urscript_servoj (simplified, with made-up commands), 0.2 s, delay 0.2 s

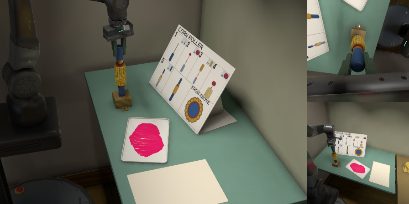R joints -19 16 96 1 67 -88, 444 66 252, 0 1 -100, -96 -29 0, 25. Torso joints 453. Base. Camera 215 -1463 1125, 19 79 -59, 97 -24 0
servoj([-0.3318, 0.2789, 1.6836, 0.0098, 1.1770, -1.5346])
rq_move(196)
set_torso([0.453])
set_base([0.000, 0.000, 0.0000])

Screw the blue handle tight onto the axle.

servoj([-0.3369, 0.2784, 1.6841, 0.0000, 1.1759, -0.6179])
rq_move(215)
set_base([0.000, 0.000, -0.0001])
